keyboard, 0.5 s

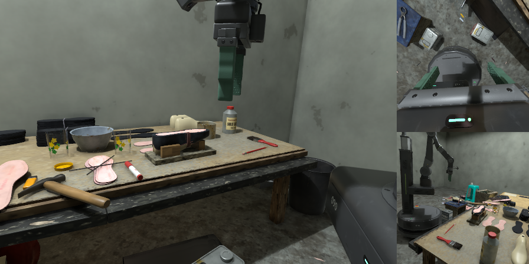R 56 23 390, 0 100 0, 27 0 96, 110. Camera 319, 1 24 97, 100 -3 0

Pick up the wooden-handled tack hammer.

> a73 f34 w29 i2 e1 j5 x57
